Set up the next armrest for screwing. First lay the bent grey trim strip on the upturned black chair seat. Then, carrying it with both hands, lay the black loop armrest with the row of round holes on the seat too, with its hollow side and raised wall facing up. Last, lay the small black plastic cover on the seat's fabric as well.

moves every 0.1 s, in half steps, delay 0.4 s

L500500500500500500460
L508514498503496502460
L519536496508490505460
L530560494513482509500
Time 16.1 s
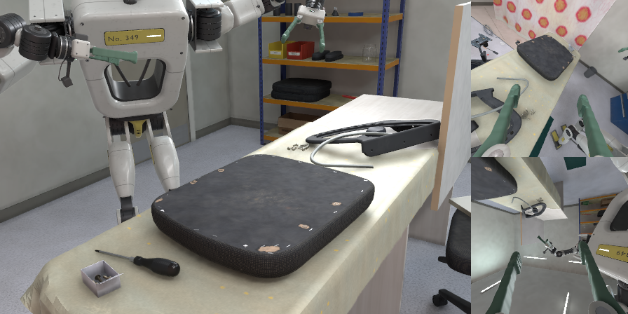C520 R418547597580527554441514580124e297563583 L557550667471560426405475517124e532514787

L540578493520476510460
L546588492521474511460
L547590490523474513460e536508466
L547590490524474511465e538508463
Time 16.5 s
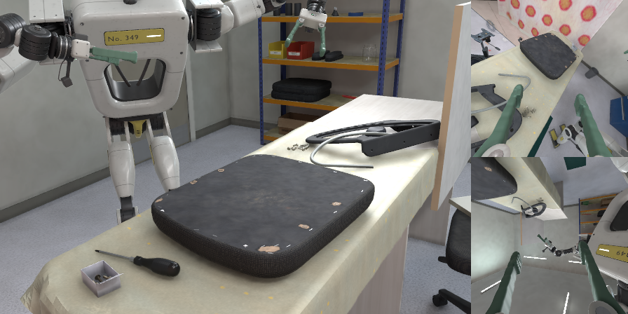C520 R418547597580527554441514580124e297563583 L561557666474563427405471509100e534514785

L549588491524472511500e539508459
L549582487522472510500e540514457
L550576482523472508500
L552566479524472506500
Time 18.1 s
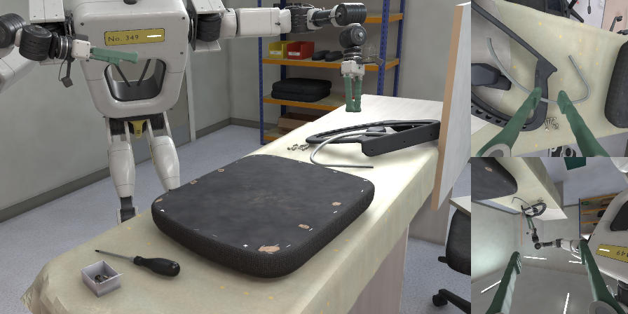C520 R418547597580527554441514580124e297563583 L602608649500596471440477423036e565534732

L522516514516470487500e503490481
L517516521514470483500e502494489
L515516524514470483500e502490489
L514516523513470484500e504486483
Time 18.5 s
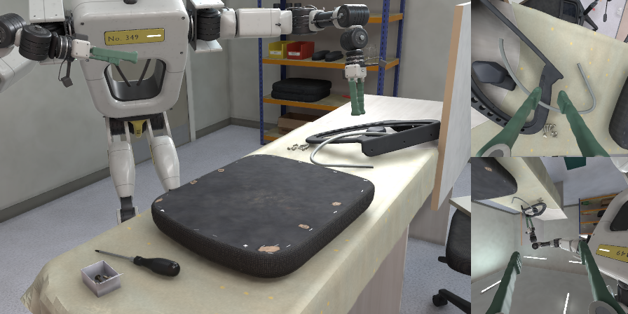C520 R418547597580527554441514580124e297563583 L606611649509598481452488413036e566534725

Re498500499 L512516522513470484500e501482477
Re499500497 L512516525514470483500e501480469
Re498498499 L512514525514470483500e501478462
Re498496499 L511516527514470485500e501478455
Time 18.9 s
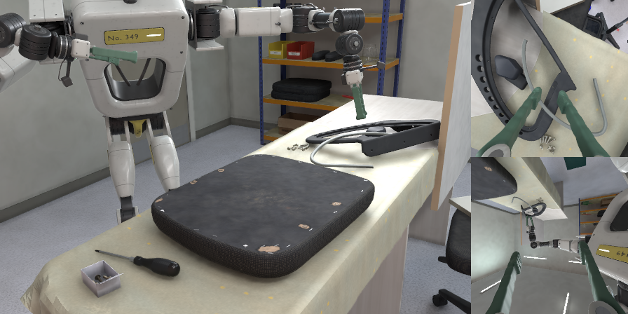C520 R418547597580527554441515580124e296562583 L610614653523597495472501404036e567531723

Re506504499 L511516527514470485500e498478451
L512514522512472486500e497484453
L508510517509480489500e496486462
L506508513507486493500e497490472
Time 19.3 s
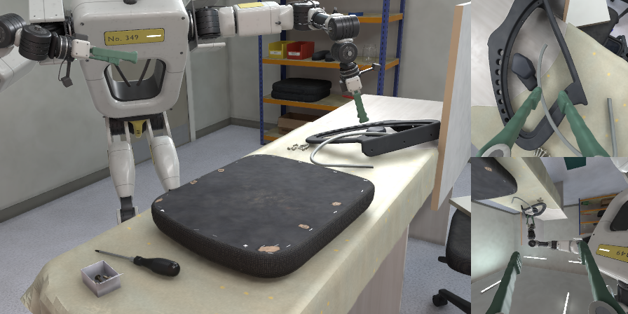C520 R418547597580527554441514580124e296562583 L613618659535593511496513401036e567527715

L503502507503492495500
hold
hold
hold
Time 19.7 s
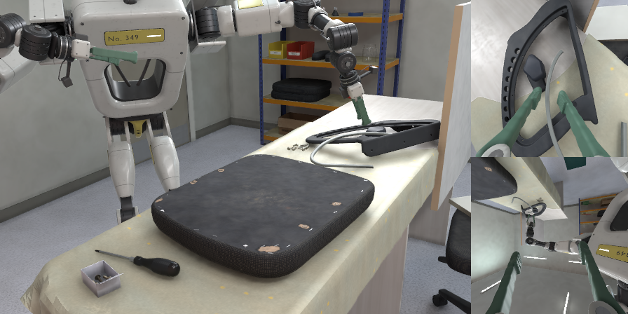C520 R418547597580527554441514580124e297563583 L615620663539589524514520403036e566524707

L510522507
L519544515
L522550517
L522546514500500500500
L518540512
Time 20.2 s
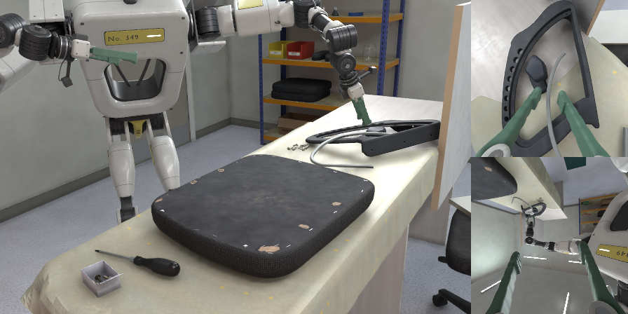C520 R418547597580527554441514580124e297563583 L615620663540588524515520403036e566524706

L513532509
L508518505
hold
hold
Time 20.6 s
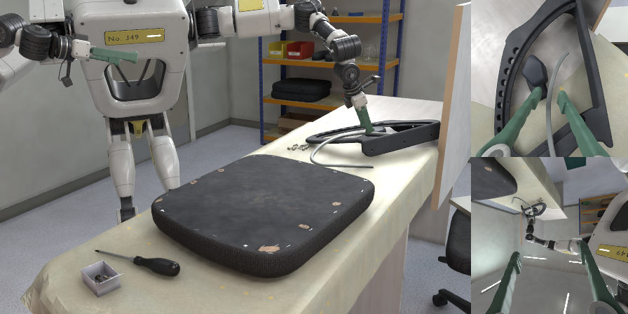C520 R418547597580527554441514580124e297563583 L620631667540588525515521403036e567528705

L498500499500500500464
hold
L500500500
hold
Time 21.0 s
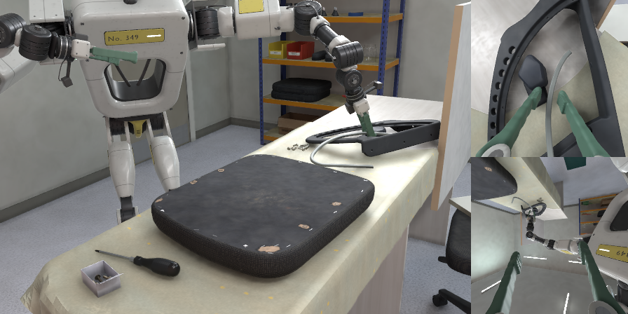C520 R418547597580527554441514580124e297563583 L621634667540588525515520403036e567529705

hold
hold
hold
hold
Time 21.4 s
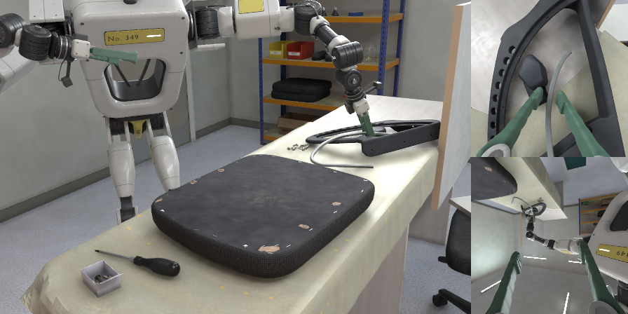C520 R418547597580527554441514580124e297563583 L621634667540588525515521403017e567529705

hold
hold
L506486499497502498500
L510470495491504496500
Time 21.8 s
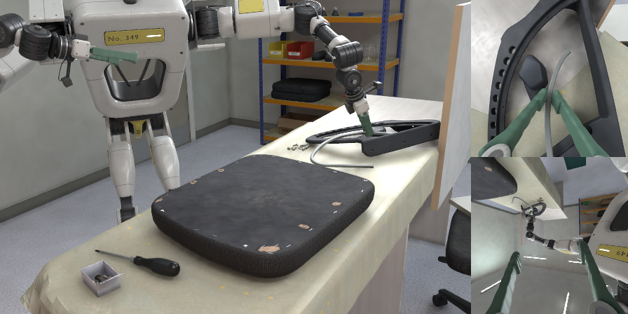C520 R418547597580527554441514580124e297563583 L621634667540588525515521403010e567529705

L513458494487504494500
L519450493486506493500
L522440493484508492500
L523436491484508492500
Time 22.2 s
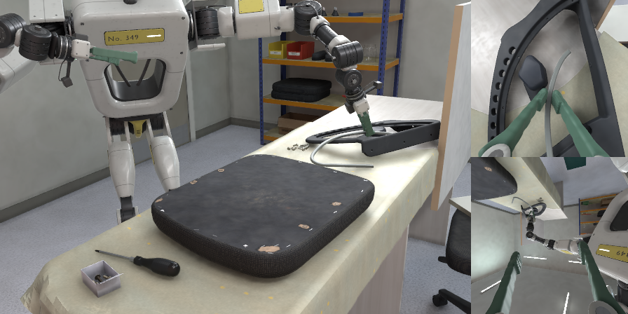C520 R418547597580527554441514580124e297563583 L622632667541588523514519403009e567529709

L520448491486506493500
L514462493489504495500
L508480495
L503494499498500499500
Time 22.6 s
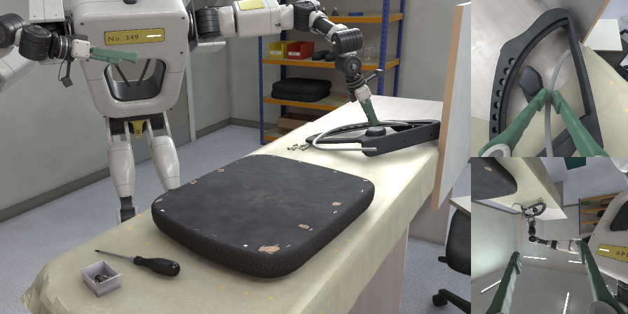C520 R418547597580527554441514580124e297563583 L626620665547588511510507401009e567528722

hold
hold
R507504504507502504460 L486500477500504500500
R516510508515506510460 L471500453500510500500e502484471
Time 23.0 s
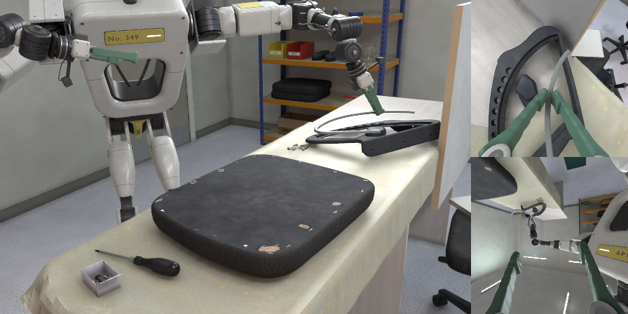C520 R418547597580527554441514580124e297563583 L629613664550587504508500400009e566528726

R524518511525508514460 L461500432500514500500
R526520515528508516500 L453498419500516500500
R528520516528510519460 L449498414502516501500
R530520517528510519460 L448496411499518502500
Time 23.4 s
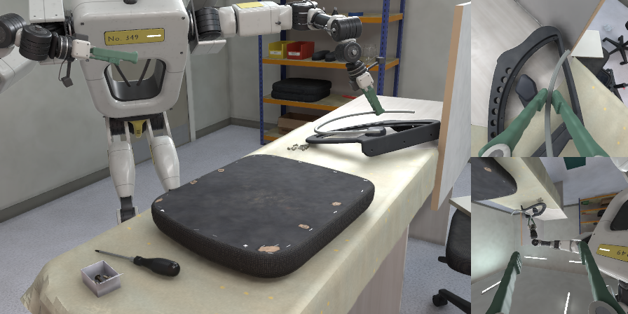C520 R419547598580527554442510581124e298564583 L627613661550586503505500400009e566527724

R530522517530510517468 L448498411499518502500e496482440
R530520517531512518500 L448498411500518500500e492476435
R528520516530512520500 L446498410500518500500
R528520516528510519500 L446498410500518500500
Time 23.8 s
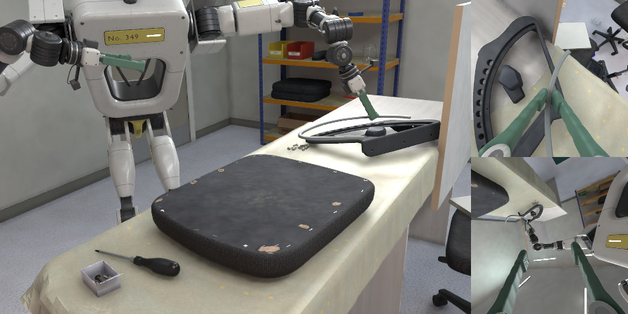C520 R425552601580526554448485584079e303569583 L617613643551586497493501400009e567523711

R531522515530510517500 L448498411499518502500
R531522515531510518500 L448498411499518502500
R530522517530510520500 L448498411498518499500
R530520517528510519500 L448498411500518500500
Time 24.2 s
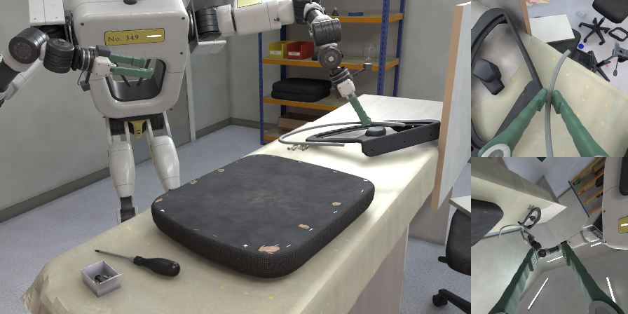C520 R431556604581525553459459581054e308575584 L605613624550586491480501402009e564519696

R528520516530510517500 L448496411500518500500e473490428
R530520517530510517500 L446498410500518500500e470492433
R530522517530510517500 L446498410498518499500e468496432
R530522517531510518500 L448498411497518501500
